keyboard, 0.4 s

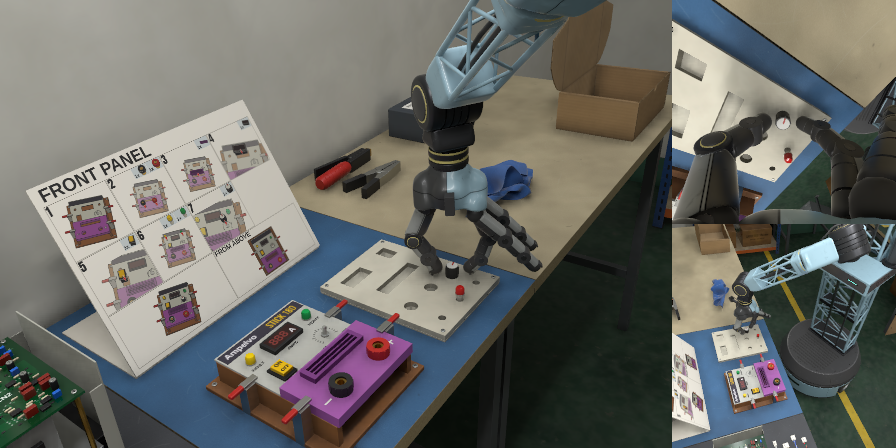R 149 581 895, 5 100 0, 99 -5 -15, 33, tips 0 -29 176, 30 125 157, 0 27 178, -30 125 157. Camera 621, -4 48 87, 100 7 0

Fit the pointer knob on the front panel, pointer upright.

> x11 thumb 0 6 0 middle 0 -5 0
